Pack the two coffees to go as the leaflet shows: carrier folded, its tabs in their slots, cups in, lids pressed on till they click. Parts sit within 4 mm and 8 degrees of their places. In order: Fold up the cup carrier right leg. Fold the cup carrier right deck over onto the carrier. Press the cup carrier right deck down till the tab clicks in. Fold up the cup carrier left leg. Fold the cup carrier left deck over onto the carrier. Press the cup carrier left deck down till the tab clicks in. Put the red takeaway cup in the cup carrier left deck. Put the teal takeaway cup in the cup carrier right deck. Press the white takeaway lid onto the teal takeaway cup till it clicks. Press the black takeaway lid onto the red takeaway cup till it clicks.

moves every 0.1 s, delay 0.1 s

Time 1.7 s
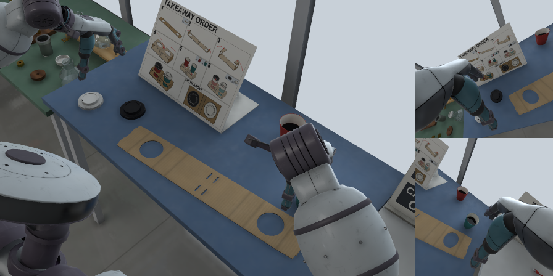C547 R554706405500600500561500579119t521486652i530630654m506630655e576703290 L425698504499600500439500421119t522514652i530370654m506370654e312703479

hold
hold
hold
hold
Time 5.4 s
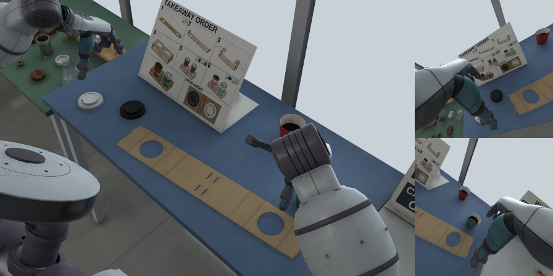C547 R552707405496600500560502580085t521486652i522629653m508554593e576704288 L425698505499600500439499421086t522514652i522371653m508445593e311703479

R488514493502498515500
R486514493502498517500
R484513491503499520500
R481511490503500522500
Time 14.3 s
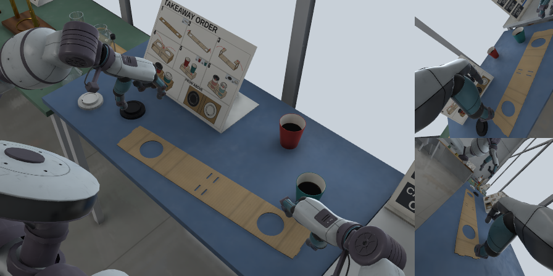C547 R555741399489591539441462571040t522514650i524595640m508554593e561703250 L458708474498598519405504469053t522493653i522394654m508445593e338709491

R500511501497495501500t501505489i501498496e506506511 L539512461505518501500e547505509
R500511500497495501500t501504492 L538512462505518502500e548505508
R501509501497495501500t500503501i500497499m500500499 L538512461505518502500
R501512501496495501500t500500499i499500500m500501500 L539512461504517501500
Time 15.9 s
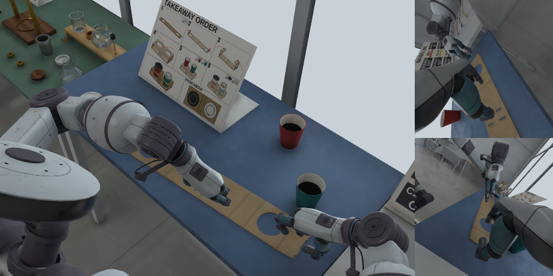C547 R555759399477595518425470559028t524524633i525592635m508555593e569716268 L501753432517590540419490557054t522492653i522392654m508445593e386732492

L500503500
hold
hold
R500508500 L500509500
R500515500 L499517501
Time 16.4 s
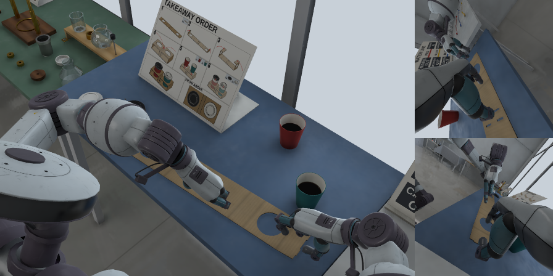C547 R555759399476596518425470559028t524524633i525592635m508555593e569716268 L501755432517590540419490557054t522492653i522392654m508445593e386734491

R501519500 L499521501
R501517500e500501500 L499518502500500499500
R500513500500499499500 L499514500
R500507500 L499510500500501499500
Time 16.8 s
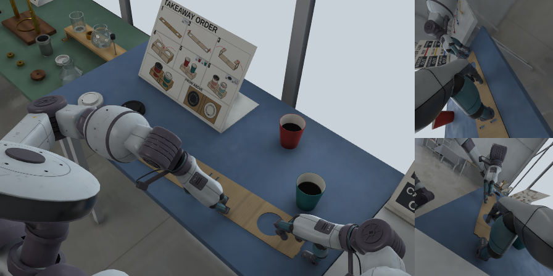C547 R555766399476595518425470559028t524524633i525592635m508555593e569717268 L501763433517590540419490557054t522492653i521392654m508445593e383739490

R500507500 L500509501
R501506501 L501508501500500502500i502500501
Rt501500501
Li503500501
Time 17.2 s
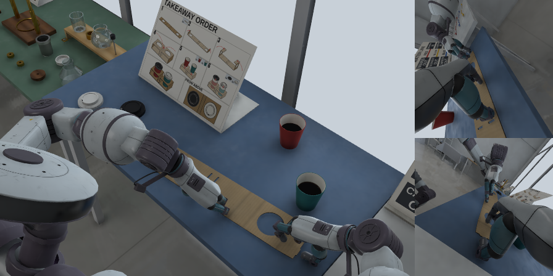C547 R555767399479596517424473558028t524525633i525592635m508555593e569717269 L501763432520590539419493558054t522492653i520392654m508445593e381740490

Rt501499501
R498504504
R495504506 Li504499501
R493504507
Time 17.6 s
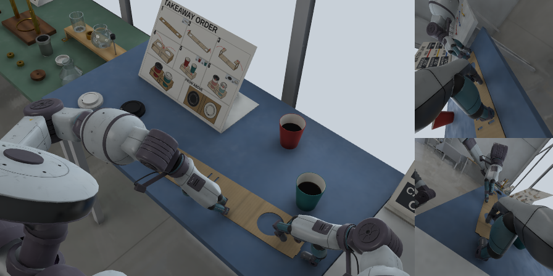C547 R555767399479596517424473559029t524524633i525592635m508555593e569717269 L501763432521590538419494558053t522492653i520393654m508445593e380741490

R494504506
R495504505
R496505505 Li505498500
R496505504
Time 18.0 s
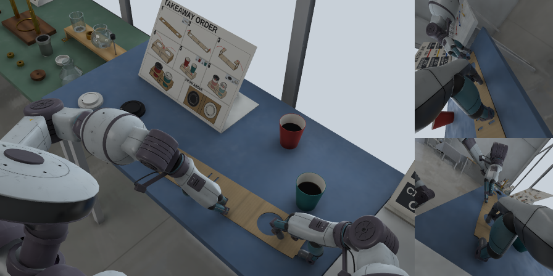C547 R553767401479596517424473559030t525523634i525592635m508555593e570718270 L501763432521590538419494558053t522492653i520394655m508445593e380741490

Li505497500
Rt500502499 Li505496501
hold
Rt500503499
R497503503t499503499
R498501502t499504499 Li505496501
R498498502 Li505495501
R497495503499500499500
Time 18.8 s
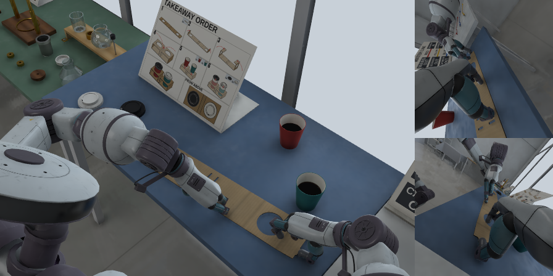C547 R553767401478596517424472559030t525523634i525592635m508555593e570718270 L501763432521590538419494558053t522492653i521393655m508445593e380741490

R495492505495500495500t499504498
R492490507492499490500 Li504494500
R489490509490499487500
R487491510489500486500t500505497
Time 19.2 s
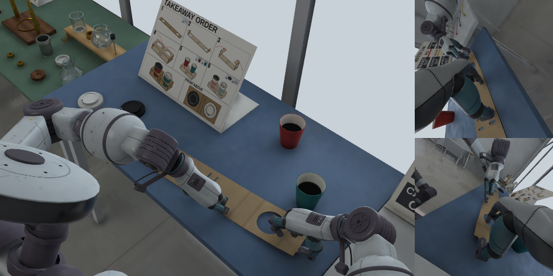C547 R553763401489599509421485560030t524523634i525592635m508555593e571717275 L501763432521590538419494558052t522492653i522395655m508445593e380740490

R487493511488500486500e509496527 Li504491499
R487495511488500485500t500505497e510494532 Li504490499
R489496510489500485500t500501499e509495533 Li504490499
R492497507490500487500t500497501e507499530
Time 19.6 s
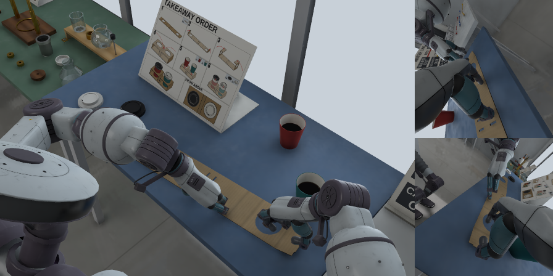C547 R549761404507600495421509560025t524527631i525592635m508555593e574715284 L500763433521590538419494558053t522492653i522394654m508445593e380740490

R496498504494500492500t500497502 Li503491500
R500500501498500498500 Li503491501
R505502496504500506500t500499501
R510504493508500511500
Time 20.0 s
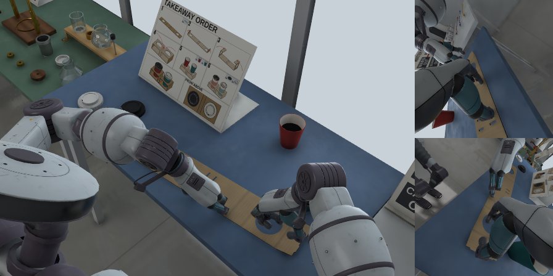C547 R547759405520597486423524559028t524525633i525592635m508555593e576715292 L500763433521590538419494558053t522492653i522393654m508445593e380741490

R514505491510500513500 Li503490500
R513506491510500513500
R513504492510500513500
R512503492510500513500
